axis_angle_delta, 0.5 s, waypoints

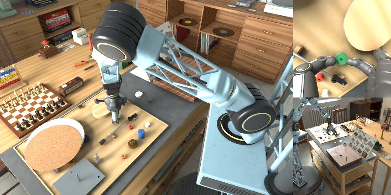R 648 -105 845, 2 -6 -100, 35 -94 7, 27, tips 0 -28 158, 30 96 175, 0 22 160, -30 101 174. Base. Camera 223 590 1709, 25 -70 -67, -95 -32 -1

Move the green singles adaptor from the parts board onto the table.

position: -6.3 -9.4 3.3; rotation: -0.42 -0.58 -0.70 0.1; gripper: 1.2; thumb: 0.0 1.1 -0.5; index: 0.0 -0.1 0.1; middle: 0.0 -1.8 -0.9; ring: 0.0 -0.5 0.2
base: 0.0 0.0 0.0
